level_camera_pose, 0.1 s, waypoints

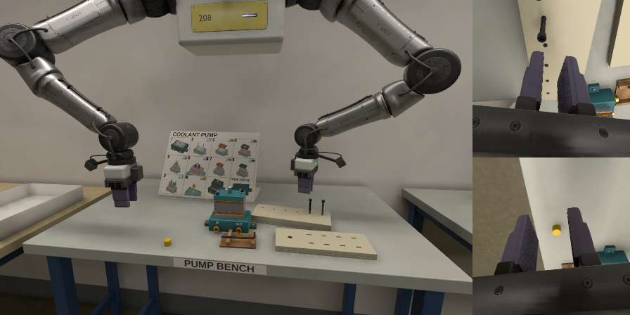R -304 250 641, 0 100 0, 4 0 100, 34. L 223 265 769, 0 100 0, -50 0 -87, 19. Base. Camera 1240, 0 21 98, 100 1 0
R424563410500600500504500600034 L556566442500600500450500413019 B500500500

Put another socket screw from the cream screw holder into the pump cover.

R424562410500600500506500600034 L561570443500600500468500405019
